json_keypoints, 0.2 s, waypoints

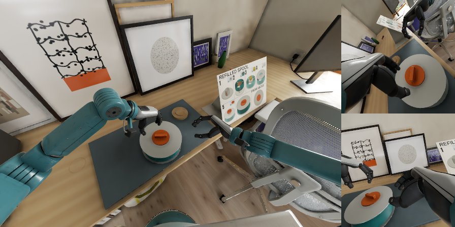R 432 -159 150, 16 82 -54, 98 -5 21, 34, tips 15 22 124, 21 71 126, 4 71 125. L 464 30 157, 0 0 -100, -60 80 0, 61, tips 15 -9 125, 21 -85 125, 4 -85 125. Base. Camera 147 -11 583, 67 -9 -74, -13 -99 0
{"right": {"points": [413.0, -258.3, 214.9, 405.7, -158.0, 144.0, 458.6, -160.9, 155.2], "thumb": [14.7, 22.1, 124.5], "index": [21.0, 71.1, 125.7], "middle": [3.6, 71.4, 124.8]}, "left": {"points": [464.3, 30.0, 276.6, 440.0, 62.1, 156.6, 488.8, -2.3, 156.7], "thumb": [15.2, -8.9, 124.6], "index": [21.1, -84.7, 125.3], "middle": [4.1, -84.8, 125.4]}, "base": [0.0, 0.0, 0.000]}

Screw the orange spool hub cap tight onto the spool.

{"right": {"points": [413.0, -257.9, 214.7, 405.7, -157.7, 143.8, 458.5, -160.6, 154.9], "thumb": [14.3, 21.5, 124.4], "index": [21.0, 71.0, 125.7], "middle": [3.7, 71.4, 124.8]}, "left": {"points": [465.0, 71.2, 307.6, 440.5, 103.4, 187.7, 489.0, 39.1, 187.5], "thumb": [15.3, -9.0, 124.6], "index": [21.4, -84.2, 125.3], "middle": [4.1, -85.3, 125.4]}, "base": [-0.1, -0.2, 0.000]}
